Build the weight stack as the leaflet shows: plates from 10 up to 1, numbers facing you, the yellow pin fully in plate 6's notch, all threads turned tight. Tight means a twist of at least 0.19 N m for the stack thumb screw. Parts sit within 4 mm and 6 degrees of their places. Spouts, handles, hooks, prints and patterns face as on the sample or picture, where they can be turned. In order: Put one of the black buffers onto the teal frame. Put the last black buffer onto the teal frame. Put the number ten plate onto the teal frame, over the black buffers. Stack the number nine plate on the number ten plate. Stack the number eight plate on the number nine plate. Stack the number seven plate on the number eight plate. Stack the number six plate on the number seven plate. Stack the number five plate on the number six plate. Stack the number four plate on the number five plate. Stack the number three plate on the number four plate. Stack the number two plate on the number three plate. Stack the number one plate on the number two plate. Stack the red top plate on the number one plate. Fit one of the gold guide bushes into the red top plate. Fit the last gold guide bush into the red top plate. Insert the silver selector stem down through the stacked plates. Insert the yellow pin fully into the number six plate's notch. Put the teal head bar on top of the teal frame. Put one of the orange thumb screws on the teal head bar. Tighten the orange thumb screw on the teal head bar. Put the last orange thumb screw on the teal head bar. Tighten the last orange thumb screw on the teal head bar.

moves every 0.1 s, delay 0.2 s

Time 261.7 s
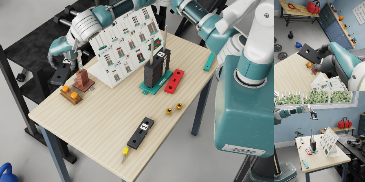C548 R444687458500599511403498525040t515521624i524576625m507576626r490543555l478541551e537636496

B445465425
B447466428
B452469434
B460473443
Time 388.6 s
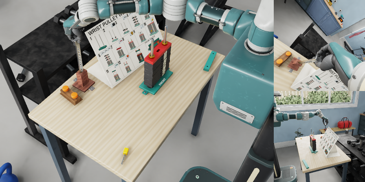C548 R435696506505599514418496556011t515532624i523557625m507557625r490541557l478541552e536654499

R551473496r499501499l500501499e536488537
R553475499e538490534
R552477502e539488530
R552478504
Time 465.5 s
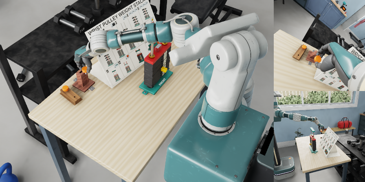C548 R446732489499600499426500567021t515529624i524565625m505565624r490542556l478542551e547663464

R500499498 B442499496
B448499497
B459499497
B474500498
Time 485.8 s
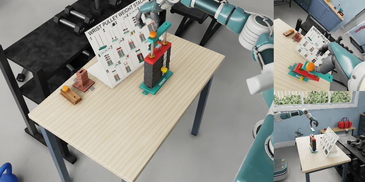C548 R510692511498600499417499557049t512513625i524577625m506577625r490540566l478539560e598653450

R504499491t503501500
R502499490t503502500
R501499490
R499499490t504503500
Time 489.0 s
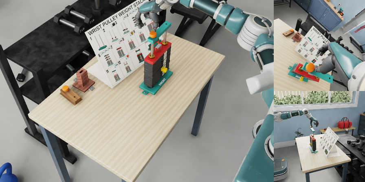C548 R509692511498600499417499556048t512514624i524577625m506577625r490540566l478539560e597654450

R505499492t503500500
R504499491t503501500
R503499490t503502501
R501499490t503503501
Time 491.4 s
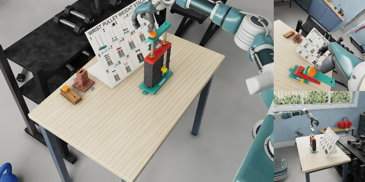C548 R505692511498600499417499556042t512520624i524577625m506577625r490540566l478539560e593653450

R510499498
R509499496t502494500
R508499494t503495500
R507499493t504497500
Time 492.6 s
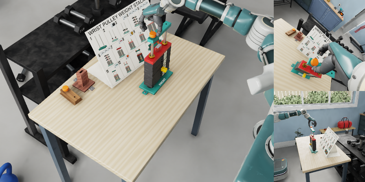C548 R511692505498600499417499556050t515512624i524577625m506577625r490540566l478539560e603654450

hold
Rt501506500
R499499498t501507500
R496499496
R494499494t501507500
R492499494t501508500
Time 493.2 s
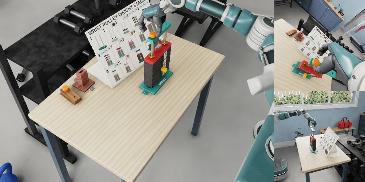C548 R511692505499600499417499556048t516514625i524577625m506577625r490540566l478539560e603654450

R491499496
R490499498t501510499
R491499501t499510499
R493499503
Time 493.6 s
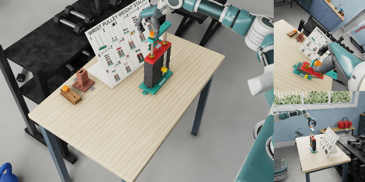C548 R507692503499600499417499556047t518515625i524577625m506577625r490540566l478539560e600654450

R494499504t496505499
R496499504t496501499
R496499506t495500499
R498499507t495498499
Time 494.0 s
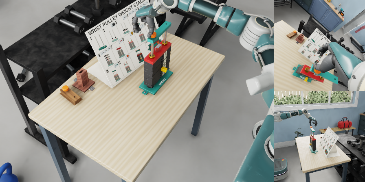C548 R504692504498600499417499556040t518522624i524577625m506577625r490540566l478539560e596654450

R499499507t495497500
R501499507t496495500
R503499507t497494501
R506499506t498494501
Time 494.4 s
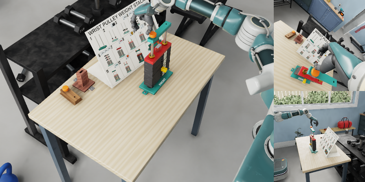C548 R503692508498600499418499557040t515522623i524577625m506577625r490540566l478539560e593654450

R508500504t499494501
R509500502t499493501
R510500500
R510499498t501493500
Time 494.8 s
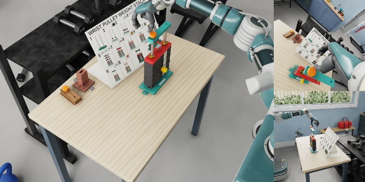C548 R505692511498600499417499556042t513520624i524577625m506577625r490540566l478539560e594654450

R508499496t502494500
R505499496t502496500
Rt503497500
R500499497t503499500
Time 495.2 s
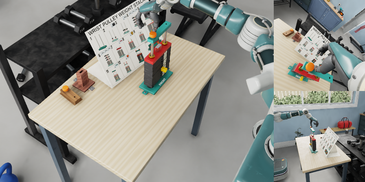C548 R509692512498600499417499556048t513514624i524577625m506577625r490540566l478539560e597655450

hold
Rt503501500
R500499497
R503499495t504501501
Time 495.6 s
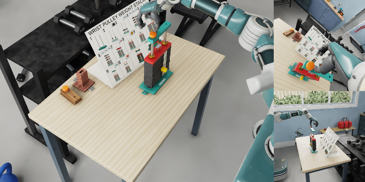C548 R509692511498600499417499556048t513514624i524577625m506577625r490540566l478539560e597655450

R505499493t504501501
R506499491t504501501
R505499490t505501500
R502499489500500500500e506497500
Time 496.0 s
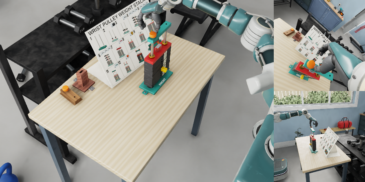C548 R511692510499600499417499556046t513516625i524577625m506577625r490540566l478539560e600655450

R500499489
R498498490
R496499490t505503500
R494499491t504504500
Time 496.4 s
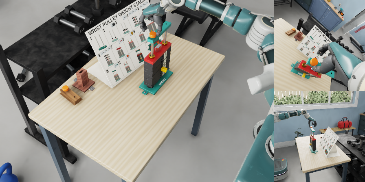C548 R512692506499600500417499556049t515514625i524577625m506577625r490540566l478539560e603654450

R494499493t503505500
Rt501506499
R498499498t500507499
hold
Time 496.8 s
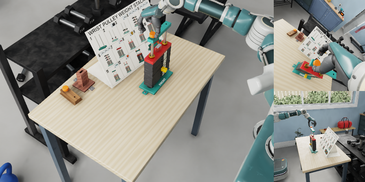C548 R510692504499600499417499556049t518513625i524577625m506577625r490540566l478539560e602654450

Rt499507499
Rt498508499
R498499499
R495499498t497509500
R493499498t497509500
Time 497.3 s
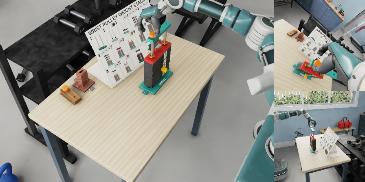C548 R510693504499600499417499556048t518514624i524577625m506577625r490540566l478539560e602654450

R492499499t496510499
R492499502t496509499
R493499504t495508499
R494499505t494505499
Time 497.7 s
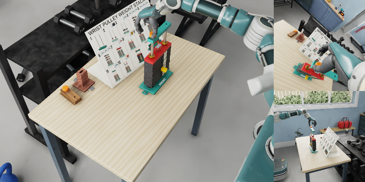C548 R507693503499600499417499556045t518517625i524577625m506577625r490540566l478539560e599654450

R496499506
R497498507t494500499
R499498508t495498500
R500499507t496495500
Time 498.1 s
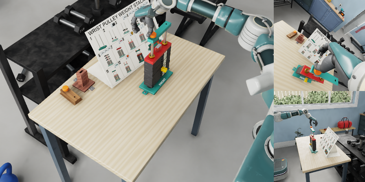C548 R503693505499600499417499556039t516524624i524577625m506577625r490540566l478539560e595654450

Rt498494501
Rt499493501
Rt500493501
Rt500492501
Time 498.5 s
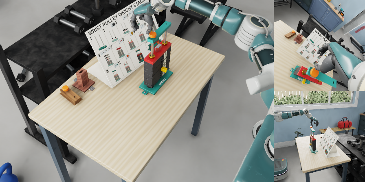C548 R503692508499600499417499556041t512521624i524577625m506577625r490540566l478539560e593654450

R502499499t501491500
R503499502t501490500
R505499505t501490500
R508499505t500490501
R510500504
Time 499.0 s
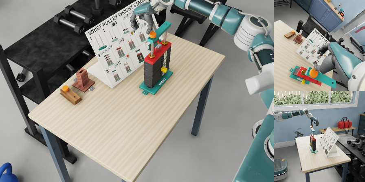C548 R503692510498600499417499556043t516519624i524577625m506577625r490540566l478539560e593654450

R511500502t498490501
R512500500t498488500
R512500497t499487500
R509500494t501489500
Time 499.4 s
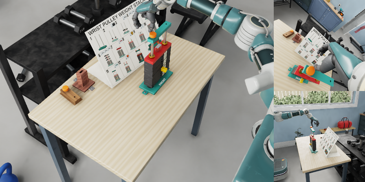C548 R508692512498600499417499556046t513516624i524577625m506577625r490540566l478539560e595654450

R507500493
R505500494t503498500
Rt503501501
Rt502503501
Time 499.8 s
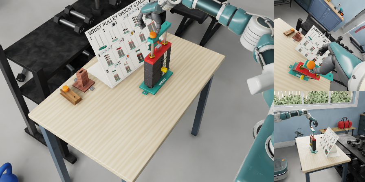C548 R511693510499600499417499556054t513508624i524577625m506577625r490540566l478539560e599654450

Rt502505501
Rt502506500
Rt502507500
R500499498t502508499
Rt502508499
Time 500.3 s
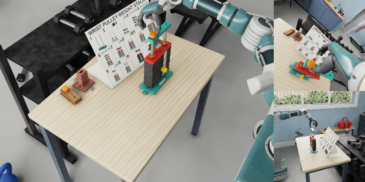C548 R511693510499600499417499556052t515510625i524577625m506577625r490540566l478539560e599654450

Rt502508499
Rt503507500
Rt503507500
hold
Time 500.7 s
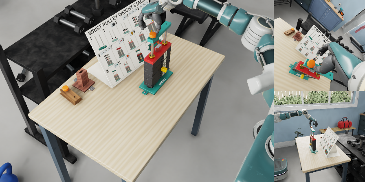C548 R511693510499600499417499556047t514515624i524577625m506577625r490540566l478539560e599654450

Rt504505500
hold
R499498499t505503500
R498499504
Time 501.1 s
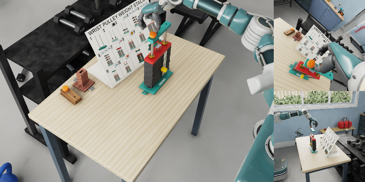C548 R511693510499600499417499556044t514518624i524577625m506577625r490540566l478539560e599654450

R500499505
R505499499t503501499
R510499490t499498500
R510499485t498496500
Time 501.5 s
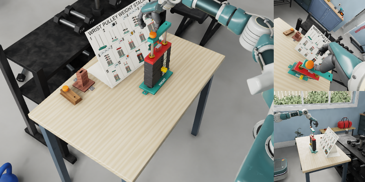C548 R510693512499600499417499556042t518520624i524577625m506577625r490540566l478539560e598655450

R507499483t498495500
R503500484t499497500
R500501485
R500501486
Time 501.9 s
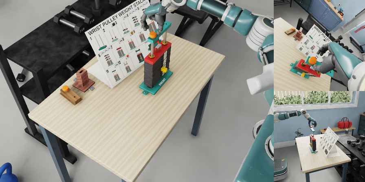C548 R514693507498600500417499556045t516517624i524577625m506577625r490540566l478539560e605655450

R501501488
hold
hold
hold
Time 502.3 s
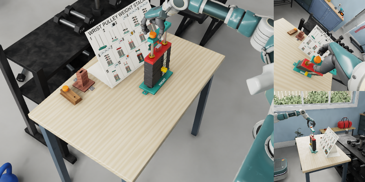C548 R514694502499600500417499556046t515516624i524577625m506577625r490540566l478539560e607655449

hold
Rt500505500i500496500m500496500
Rt500510500i500490500m500490500
Rt500512500i500488500m500488500
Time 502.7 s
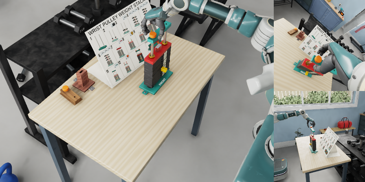C548 R514694502499600499417499556042t515518624i524575625m506575625r490540566l478539560e607655449

R500499498t500511500i500490500m500490500
Rt500506499i500498499m500497499r500500499l501500499
Rt502518494i499493497m499491496r500500497l501501498
Rt504533485i498485494m499484492l501500497
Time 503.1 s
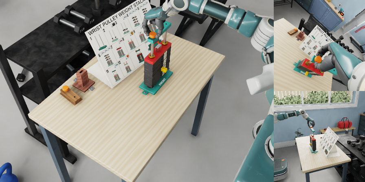C548 R514693502499600499417499556024t515528624i524566625m507567625r490540566l479539559e607655449

Rt505537481i497482493m499481490r500500497
Rt504539481i497480493m499478490r500500497l500500498
Ri497479493m499477490r500500497l501500498
Rt503533485i497481494m500480492r500500497l501501498
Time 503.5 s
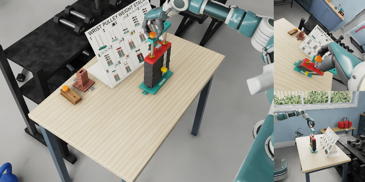C548 R514694502499600499417499556020t516531623i524564624m505566625r490540562l479539556e607655449

Rt502527489i497487496m501484494r500500497l500501498
Rt501521492i498491497m501488495l500500498
Rt500518494i498492498m501489496r500501497l500500498
Rt500516495i499493498m501490496l500501498
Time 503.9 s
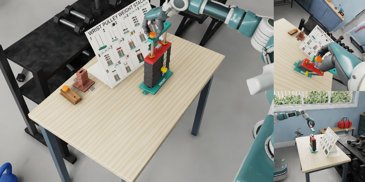C548 R514693502498600499417499556020t516530624i524564625m505566625r490540559l479540554e607655449

Rt500516495
Rt500516495i499493498m500491496r500501499l500501499
Rl500501499
Rt500519494i498492498m500489496r500501499
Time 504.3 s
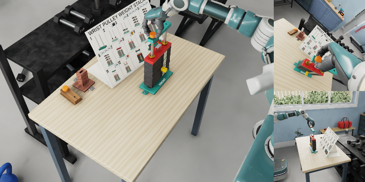C548 R514694502498600499417499556021t516529624i524564625m506566625r490542556l478542551e607655449

Rt500521493i498491497m500488495r499501499
R502499499t500522493i498490497
hold
Rt501523492m500487495r500501500
Rt501525490i498488496m500485494
Rt501529488i497486495m499484493
R501499499500502500500t501528489e500497500
R501499499500506500500t501527489i497487495
R501499499501511500500t501526490i498487496
R501499499501515500500
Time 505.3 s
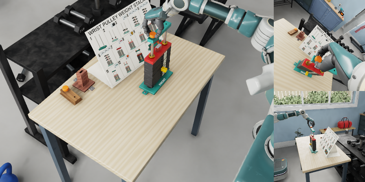C548 R514693502498600499419499559020t515530624i523564625m505566625r490543556l478542551e608654449

R501499499500517500500t501525490i498488496m501485494
R501499499500518499500t501524491
R501499499500519499500m500486494
R501499499500519500500t500523491i498489496
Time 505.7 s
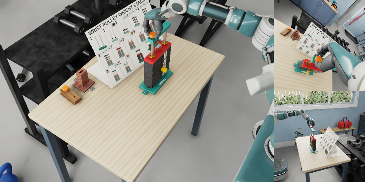C548 R514693502498600500435499576020t516530624i524564625m506566625r490543556l478542551e607654450

R501499499500518500500
R501499499500518500500
R501499499500518499500
R501499499500518499500t501525491i498488496
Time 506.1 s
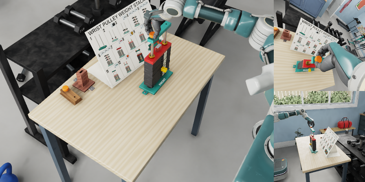C548 R514694502498600499454499589020t515530624i524564625m506566625r490543556l478542551e604654450

R501499499500518500500e488497501
R501499499500518500500
R501499499500518499500
R501499499500518499500
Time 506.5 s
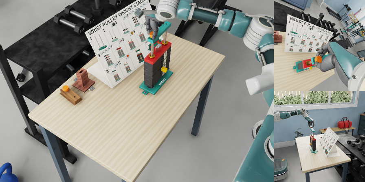C548 R513694502498600500478500598020t515530624i524563625m506566625r490543556l478542551e599653450

R501499499500517500500
R501499499500516500500
R501499498500513500500
R502499498500508500500
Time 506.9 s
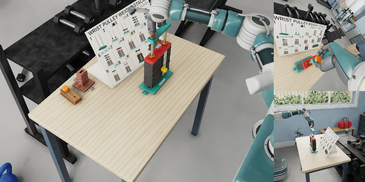C548 R513694503498600500506500600020t515529624i524563625m505566625r490543556l478542551e593653450

R502499498500504499500
hold
hold
R501499498500503500500
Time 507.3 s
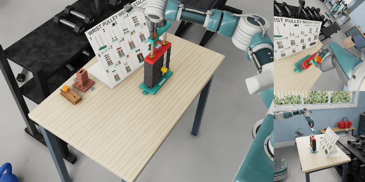C548 R513694503498600500514500599020t515530624i524563625m506566625r490543556l478542551e591653450

R501499498500507500500
R501499499500512500500
R501499499500516500500e484498499
R501499498500518500500
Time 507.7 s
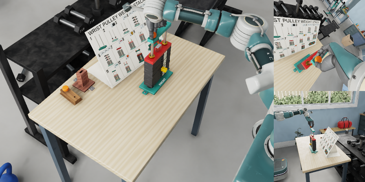C548 R513694503498600500521500598020t515529624i524563625m505566625r490543556l478542551e588653450

R501499498500518500500
R501499499500518500500t500525491
R501499499500516500500
R501499498500512500500
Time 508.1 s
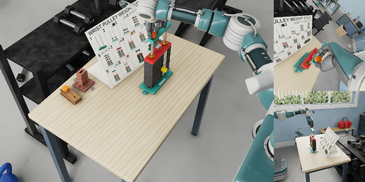C548 R513694503498600501545500589020t515529624i524563625m505566625r490543556l478542551e580652449

R502499498500508500500
hold
hold
Rt500519494i498492498m500490497
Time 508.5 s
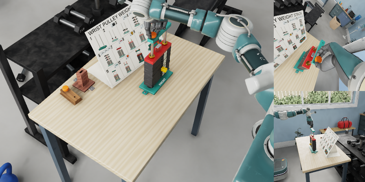C548 R513694503498600501559500581020t514529624i524563625m506566625r490543556l478542551e577652448

R501499498t500507498i499497499m500496499
Rt500499500i500501500m500501500
Rt500499500i500501500
Rt500499500i500502500m500502500
Rt499499500i500502500m500503500
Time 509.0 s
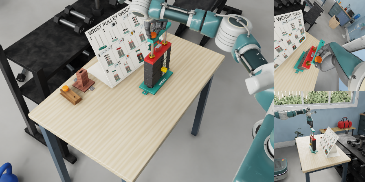C548 R514693503498600501559500580024t515527624i524565625m505567625r490543556l478542551e577652448

Rt499495500i500506500m500506500r500499501l500499501
Rt499489500i500511500m500510500r500500503
Rt500490500m501507500r500498506l501498505
Rt500494500r500499503l501499503
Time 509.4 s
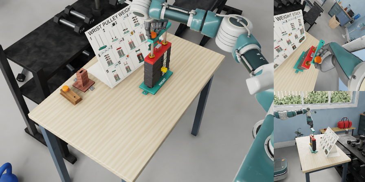C548 R514694503498600501559500581032t515523624i524569625m505572625r490543557l478541551e577652448

Rt501499500r500497504l501499506
Rr500498504
Rl500499504
Rl500500502
